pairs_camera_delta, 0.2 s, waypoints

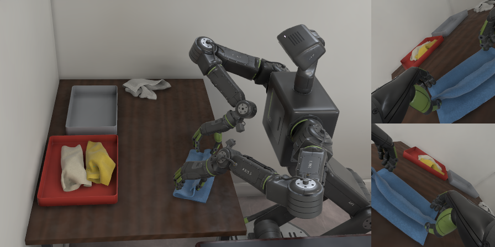R 75 100 1796, -21 85 48, -98 -21 -5, 39, tips 15 20 125, 21 74 126, 4 74 125, -12 74 122, -28 76 109. L 16 209 1632, -14 73 67, 93 33 -17, 40, tips 15 -20 124, 21 -74 125, 4 -74 125, -12 -75 121, -28 -77 109. Base. Camera 1935, 6 -83 -56

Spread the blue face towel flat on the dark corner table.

R: position x=+2 y=-11 z=-4 rotation rx=+0.0 ry=+0.1 rz=-1.9 grip=+9 thumb thumb_x=+0 thumb_y=-4 thumb_z=+0 index index_x=+0 index_y=+4 index_z=+0 middle middle_x=+0 middle_y=+4 middle_z=+0 ring ring_x=+0 ring_y=+4 ring_z=+0 little little_x=+1 little_y=+4 little_z=+0 | L: position x=-1 y=-8 z=-9 rotation rx=-1.1 ry=+1.5 rz=-0.5 grip=+10 thumb thumb_x=+0 thumb_y=+5 thumb_z=+0 index index_x=+0 index_y=-5 index_z=+0 middle middle_x=+0 middle_y=-5 middle_z=+0 ring ring_x=+0 ring_y=-5 ring_z=+0 little little_x=+0 little_y=-5 little_z=+0 | base forward=+0 left=+0 turn_left=+0.0
